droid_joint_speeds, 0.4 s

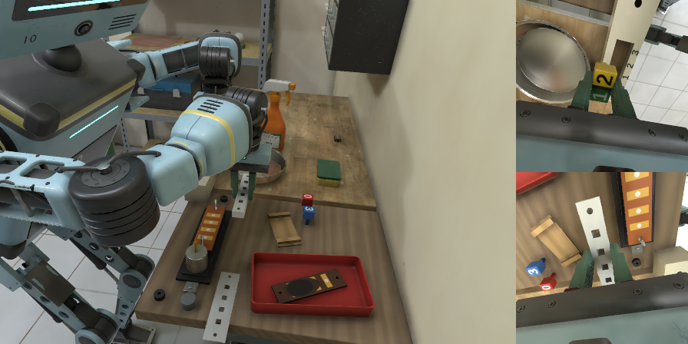R joints 124 9 -85 85 93 -96 -19, 506 11 102, 0 -1 -100, -100 -10 0, 25. L joints 131 53 -84 131 104 -96 -6, 380 204 127, 0 -1 -100, -100 -9 0, 27. Torso joints 362. Base. Camera 655 -587 563, -16 82 -55, 97 22 4

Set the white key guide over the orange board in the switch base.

[-0.05, 0.41, 0.06, 0.77, 0.04, -0.02, 0.36, 0.82, 0.00, 0.01, 0.00, 0.00, 0.00, 0.00, -0.01, 0.81, 0.000, 0.000, 0.000, 0.000]
